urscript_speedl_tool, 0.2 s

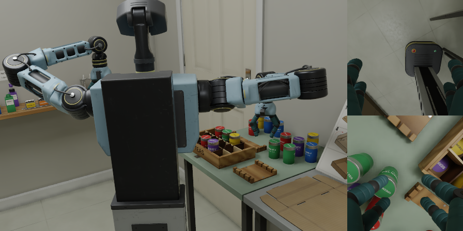R 342 533 1318, -1 100 0, -93 -2 37, 44, tips 18 -30 131, 19 30 131, -19 30 131, -19 -30 131. L -311 356 1363, 0 100 0, 100 0 -4, 112, tips 19 66 131, 19 -66 131, -19 -66 131, -19 66 131. Base. Camera 649, -2 31 95, 100 7 0

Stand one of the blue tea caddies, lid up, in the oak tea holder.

speedl(in_tool([-0.032, -0.204, 0.005, 0.04, 0.00, 0.74]), a=5) # right
rq_move(154) # right
set_thumb([0.000, 0.000, 0.000]) # right
set_index([0.000, 0.000, 0.000]) # right
set_middle([0.000, 0.000, 0.000]) # right
set_ring([0.000, 0.000, 0.000]) # right
speedl(in_tool([0.000, 0.000, 0.000, 0.00, 0.00, 0.00]), a=5) # left
rq_move(0) # left
set_thumb([0.000, 0.000, 0.000]) # left
set_index([0.000, 0.000, 0.000]) # left
set_middle([0.000, 0.000, 0.000]) # left
set_ring([0.000, 0.000, 0.000]) # left
set_base([0.000, 0.000, 0.00])
